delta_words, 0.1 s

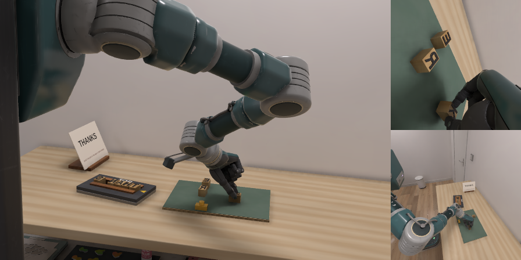R 129 475 1176, 54 84 -10, 20 -1 98, 6, tips 15 34 124, 15 64 125, 6 45 62, -10 42 56, -22 42 51. Base. Camera 1363, 1 25 97, 100 -5 0

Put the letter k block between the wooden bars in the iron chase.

R down 4 tipaway 0 close 6t501510497i501491498m500500500r500500500l501499501 B500500500
